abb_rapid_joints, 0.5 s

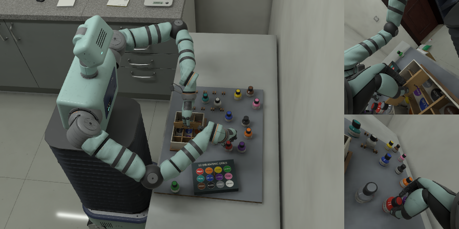R joints 60 29 -37 80 77 -80 23, 602 -58 63, 0 0 -100, 71 71 0, 20, tips 13 17 105, 13 62 105, 5 37 62. L joints 80 51 -74 114 101 -50 4, 415 3 99, -1 -8 -100, -8 99 -8, 0, tips 12 -33 104, 17 -44 105, 3 -45 105. Torso joints 229. Base. Camera 623 -1014 1482, -16 60 -78, 99 15 -9
T_ROB_R: MoveAbsJ [60.5,29.1,-37.5,80.2,76.7,-80.1,22.7], vmax, fine, tool0;
T_ROB_R: g_MoveTo 19.6;
T_ROB_R: Set_thumb [12.6,16.9,104.8];
T_ROB_R: Set_index [13.0,61.7,105.2];
T_ROB_R: Set_middle [5.3,36.5,62.1];
T_ROB_L: MoveAbsJ [79.6,51.3,-74.3,113.6,101.4,-49.9,3.6], vmax, fine, tool0;
T_ROB_L: g_MoveTo 0.0;
T_ROB_L: Set_thumb [11.7,-33.2,104.2];
T_ROB_L: Set_index [17.0,-43.7,105.0];
T_ROB_L: Set_middle [3.5,-45.3,105.0];
Set_torso [229.4];
Set_base [0.0,0.0,0.0];

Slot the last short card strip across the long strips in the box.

T_ROB_R: g_MoveTo 19.3;
T_ROB_R: Set_thumb [12.7,16.9,104.9];
T_ROB_R: Set_index [12.8,62.1,105.6];
T_ROB_R: Set_middle [4.4,36.5,62.1];
T_ROB_L: MoveAbsJ [76.4,49.3,-75.5,111.4,98.9,-48.6,1.3], vmax, fine, tool0;
T_ROB_L: g_MoveTo 0.5;
T_ROB_L: Set_thumb [12.8,-44.2,100.3];
T_ROB_L: Set_index [16.7,-36.1,102.0];
T_ROB_L: Set_middle [3.3,-42.2,103.2];
Set_base [0.0,0.1,0.0];
